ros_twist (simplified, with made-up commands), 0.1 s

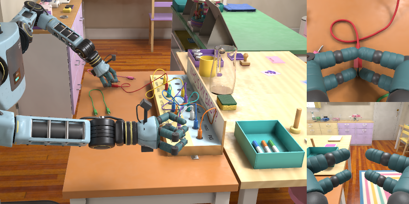R 642 -458 226, 100 0 0, 0 -100 1, 19, tips 19 -18 109, 19 18 109, -19 18 109, -19 -18 109. L 453 373 13, 59 -3 -81, -7 -100 -1, 0, tips 19 6 108, 19 -6 107, -19 -10 109, -19 10 108. Base. Camera 461 -1283 696, 9 90 -42, 100 -9 2

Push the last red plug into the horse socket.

right_twist: {linear: {x: 0.000, y: 0.000, z: 0.000}, angular: {x: 0.00, y: 0.00, z: 0.00}}
right_gripper: {position: 0.019}
right_thumb: {thumb_x: 0.000, thumb_y: 0.000, thumb_z: 0.000}
right_index: {index_x: 0.000, index_y: 0.000, index_z: 0.000}
right_middle: {middle_x: 0.000, middle_y: 0.000, middle_z: 0.000}
right_ring: {ring_x: 0.000, ring_y: 0.000, ring_z: 0.000}
left_twist: {linear: {x: -0.030, y: -0.004, z: -0.016}, angular: {x: -0.01, y: 0.00, z: -0.22}}
left_gripper: {position: 0.001}
left_thumb: {thumb_x: 0.000, thumb_y: 0.000, thumb_z: 0.000}
left_index: {index_x: 0.000, index_y: 0.000, index_z: 0.000}
left_middle: {middle_x: 0.000, middle_y: 0.000, middle_z: 0.000}
left_ring: {ring_x: 0.000, ring_y: 0.000, ring_z: 0.000}
cmd_vel: {linear: {x: 0.000, y: 0.000}, angular: {z: 0.00}}
